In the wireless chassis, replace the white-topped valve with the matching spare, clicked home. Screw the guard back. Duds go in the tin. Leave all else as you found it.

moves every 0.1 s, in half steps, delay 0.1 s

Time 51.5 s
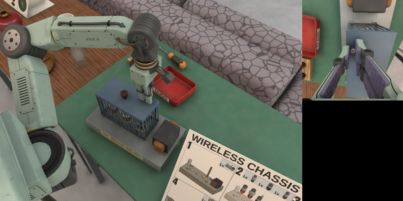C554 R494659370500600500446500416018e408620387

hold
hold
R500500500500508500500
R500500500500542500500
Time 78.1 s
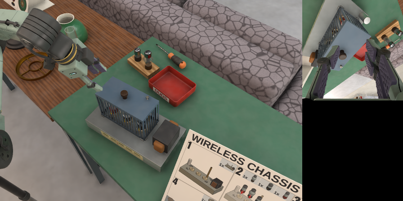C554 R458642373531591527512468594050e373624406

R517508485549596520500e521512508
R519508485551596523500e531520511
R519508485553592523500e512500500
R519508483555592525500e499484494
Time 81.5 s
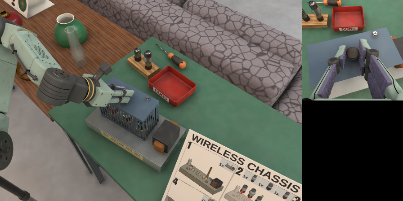C554 R475656370554570547566500425023e383629408

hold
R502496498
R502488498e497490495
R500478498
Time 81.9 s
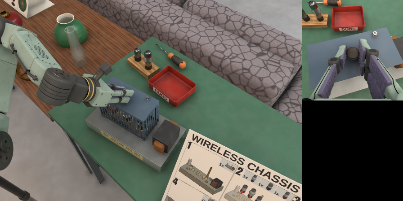C554 R475656370553571547566500425022e383628408

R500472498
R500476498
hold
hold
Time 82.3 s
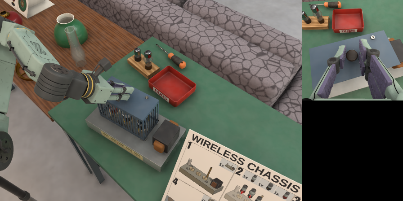C554 R475651370553571546566500424025e383626407

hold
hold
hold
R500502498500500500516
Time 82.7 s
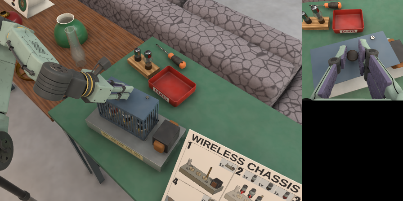C554 R475651370553571547566500425021e383626407

hold
hold
hold
hold
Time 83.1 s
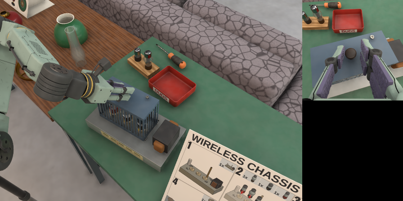C554 R475651370553571547566500425038e383626407

hold
R500502500498500502500
R500510500498498502500
R500516498497496504500
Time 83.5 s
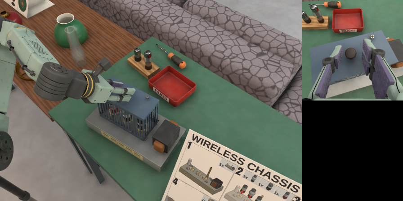C554 R475652370553571546566500425038e383627407

R501516496497496504500
R500512498495496503500
R500506500
hold
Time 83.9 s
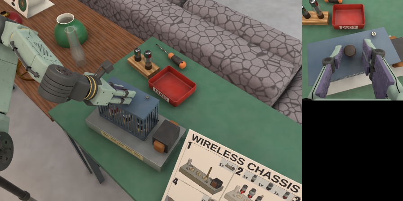C554 R475655370550573546568499427038e385627407

R500500498500500500462
hold
hold
hold
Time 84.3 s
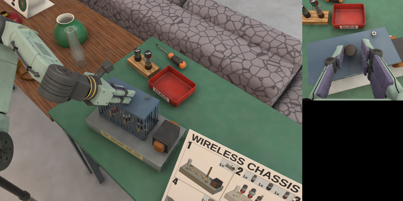C554 R475655370550573546568500427026e385627407

hold
hold
hold
hold
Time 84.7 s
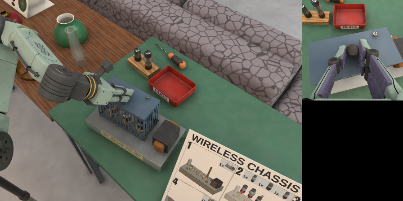C554 R475654370550573546569500427023e385626407

hold
R505494497500502498500
R505484497500504498500
R504474499503506496500
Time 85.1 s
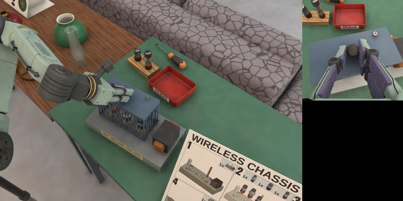C554 R475654370550573546568500427022e385626407

R502472500503506494500
R500482502503504494500
R498492502
hold
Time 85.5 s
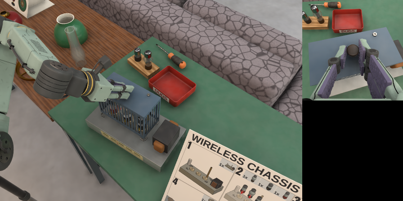C554 R476650370553571546566499424022e384627407

hold
R498480500502498498500
R496462499503498496500
R494448499503498494500e491476490
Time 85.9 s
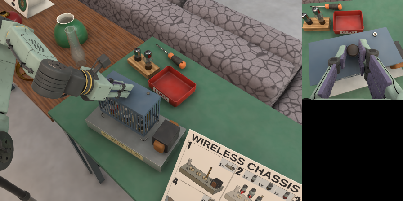C554 R475646370554570547566500425022e383625406

R494440501503498494500e490472488
R496426501
R498414500502500498500
R502410498
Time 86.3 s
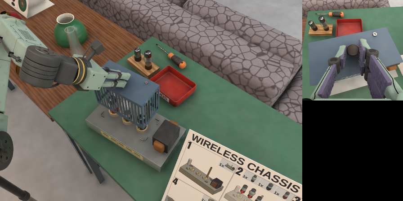C554 R474632370555568548567499425022e383619404

R508416501
R529434509500502498500e515472482
R554456517500506498500e525482486
R581470524500508498500e540490490
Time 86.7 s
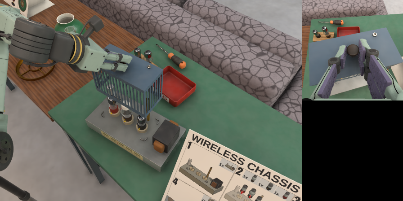C554 R480618372556568547565499424022e387613400

R597478526500510498500e556500493
R608492524502514498500e579524501
R609508514502516498500e583538503
R606532499500520498500e570538503
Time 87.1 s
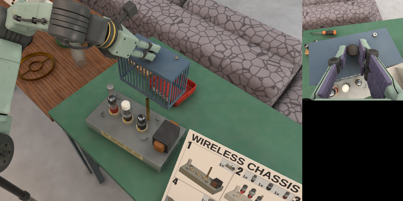C554 R501616376559568542558500419022e401616399

R600550486500522498500e570554507
R587566476501522496500e567570511
R584578469500524498500
R580580471500522498500
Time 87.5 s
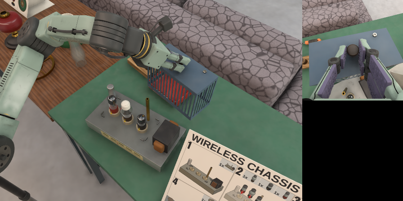C554 R520629373566568533545499411022e415628401

R580580473500522500500
R579580477500520500500
R580582481500518500500
R574580484500516498500
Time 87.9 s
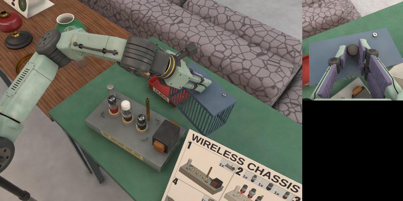C554 R537645368569568524533500405022e425639399

R561578486498514498500
R538578490e512540502
R515572494500504500500e501534506
R501556496e494530509
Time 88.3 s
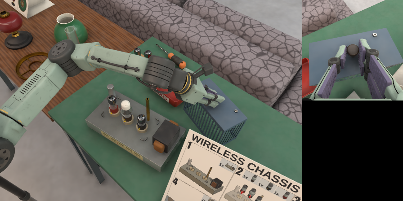C554 R546662367571568519527500404022e429647399

R498540498e495524507
R498528498e495516505
R500522498e500512502
Re498504502
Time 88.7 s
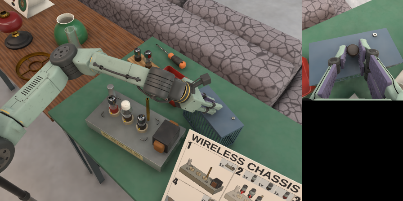C554 R546668366571568519526500404022e428651400

R498506500
hold
hold
R502506500498502502523
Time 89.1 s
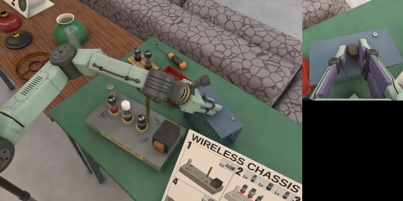C554 R546668366571567519526500404022e428651400

hold
R502506500498500500500
R500504500
hold
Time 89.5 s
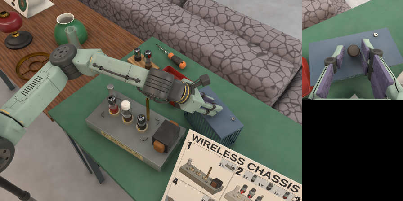C554 R546669367571567519526499404041e428652401

hold
R500500498
R490486496
R481470495
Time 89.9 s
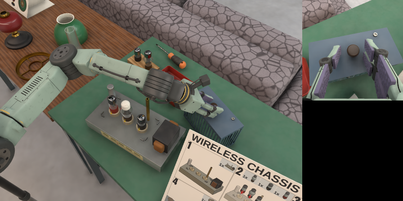C554 R545668366571568519526499403045e428651401

R466454494500498502500
R457450493500496502504
R443448491500490502500
R427452490497484504500
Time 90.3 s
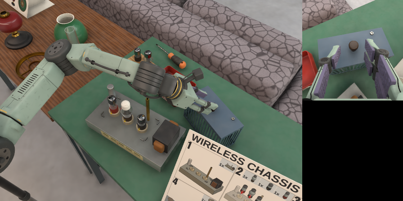C554 R536658364570568521529499404050e424646402

R406456491497476506500
R390466490497468506500e465452506
R382480489499466506500e463454506
R380494488501466506500e465460504
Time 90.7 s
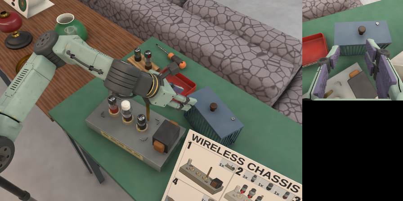C554 R515651362563570533547498412050e416637403

R378508490501466506503e465466502
R380514490499464504500e452444498
R380520490499464504500e452442494
R382522491502462502495e465454492
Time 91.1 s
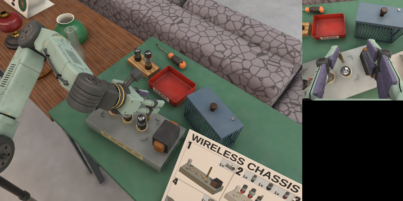C554 R490653360552571547567500426053e407628404

R390520492500464502500e463452488
R406518493500470500500e460444483
R430512495500476500500e470456485
R456510495500484502500
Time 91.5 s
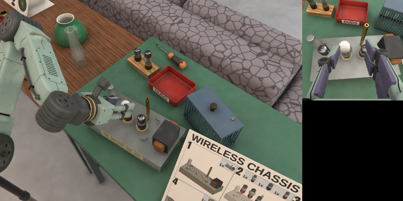C554 R471657358542570557581499441048e400619401

R478506498
hold
hold
hold
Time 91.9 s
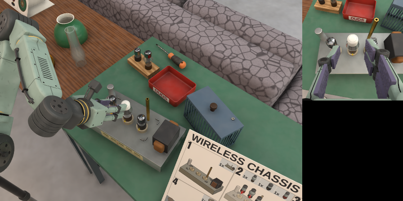C554 R468657358540571558583500444048e399618401

hold
hold
R506514513500510500500
R512530526500520500500
R517538533500522500500
